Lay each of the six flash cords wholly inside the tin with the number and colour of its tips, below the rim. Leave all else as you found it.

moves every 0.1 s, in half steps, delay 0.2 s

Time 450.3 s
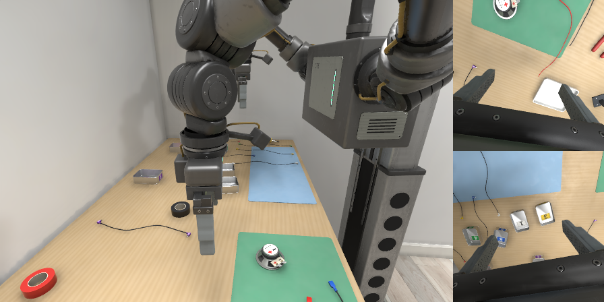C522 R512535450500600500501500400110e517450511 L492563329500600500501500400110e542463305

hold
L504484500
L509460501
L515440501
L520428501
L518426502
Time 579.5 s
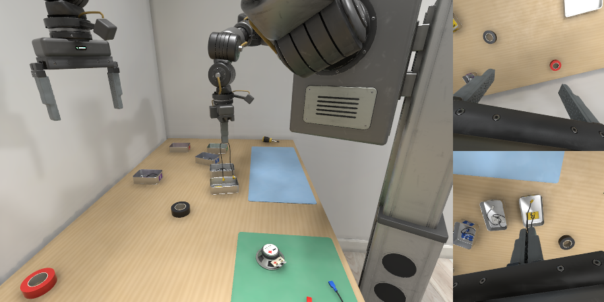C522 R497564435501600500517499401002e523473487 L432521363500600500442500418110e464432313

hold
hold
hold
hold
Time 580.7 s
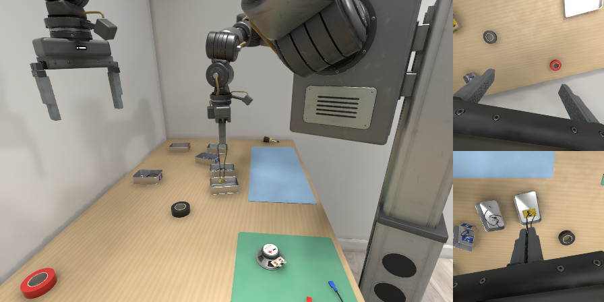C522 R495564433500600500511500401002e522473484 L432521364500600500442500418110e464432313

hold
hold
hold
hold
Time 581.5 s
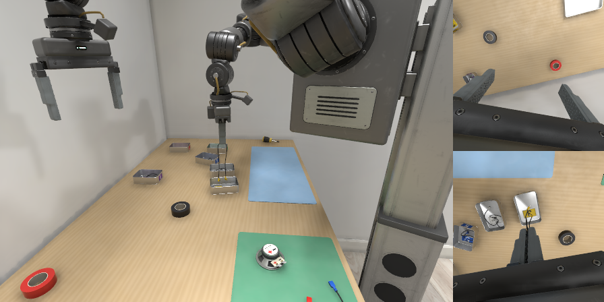C522 R495564433500600500511500401002e522473484 L432521364500600500442500418110e464432313

hold
hold
hold
R501510502499502498500
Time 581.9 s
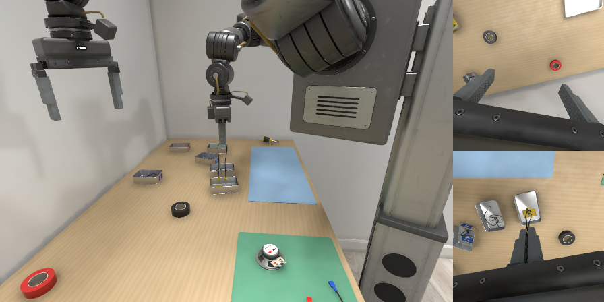C522 R495564433500600500511500401002e522473484 L432521364500600500442500418110e464432313

R503524501
R503544501500500500500e494526496
R501560502501494502500e493534492
R501568502500482500500
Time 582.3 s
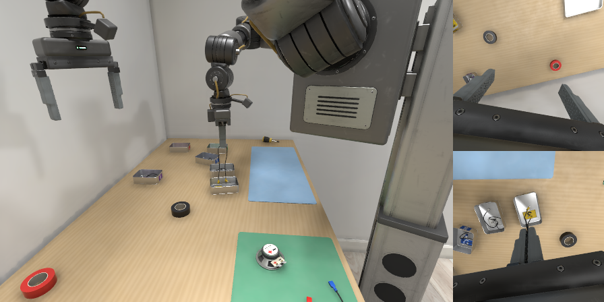C522 R496567433501600500510500401002e521475484 L432521363500600500442500418110e464432313

R502566499500466500500
R500554500500440500500
R500540500499418503500
R500528500499402503500e496492489
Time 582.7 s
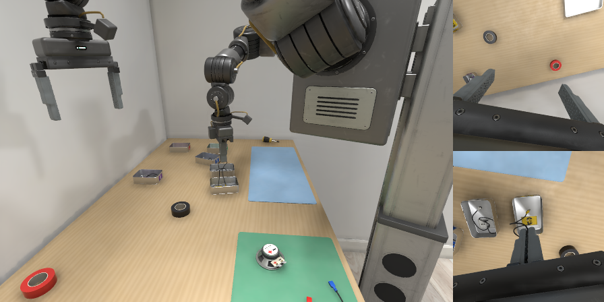C522 R496581434501600500530500404002e520484482 L432521364500600500442500418110e464433313

R503520501500394500500
R500514500500390500500
R502516499500388500500e497498493
R501516502500388500500e498508494
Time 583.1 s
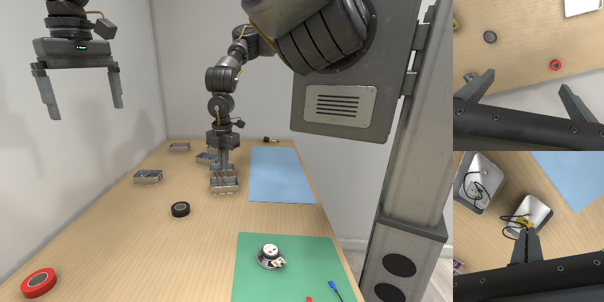C522 R496587434501600500586499450002e519484480 L432521364500600500442500418110e464432313

R501516502500388500500e499516503
R500516500499388503500e501524504
R500518500499388503500e501520502
R502516499500390500500e498516501
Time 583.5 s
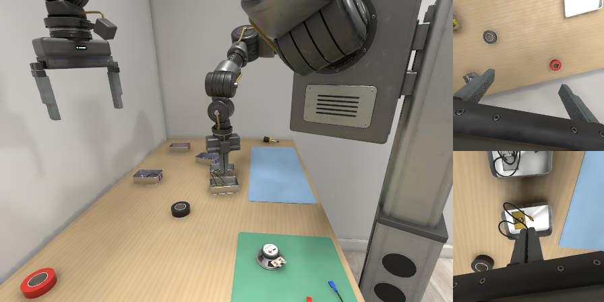C522 R496591434501600500595499531002e518485478 L432521364500600500442500418110e464432313

R500516500500388500500e498520501
R500520500500388500500e503534507 Le499502498
R499516503501388502500e502528506
R502516499500388500500e503522503
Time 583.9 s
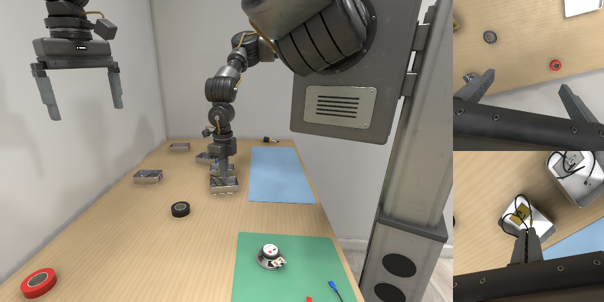C522 R496595434500600500541500591002e518490479 L432521363500600500442500418110e464432313

R502518499500388500500e503522503
R500518500498390501500e500520500
R500516500498390501500e500518500
R502514499500388500500e503520501
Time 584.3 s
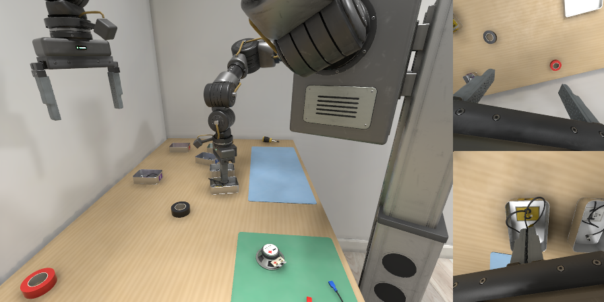C522 R496598434500600500469500595002e519495479 L432521364500600500442500418110e464432313

R500512500501388502500e502512499
R500510500500390500500e503510501
R502506499500392500500e499504498
R500502500500412500500e500502500
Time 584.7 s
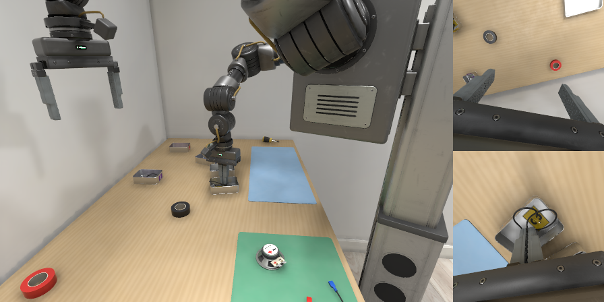C522 R496602434500600500405500531002e519499479 L432521364500600500442500418110e464432313

R500502500500436500500e504506505
R502502499500466500500
R501500502
hold
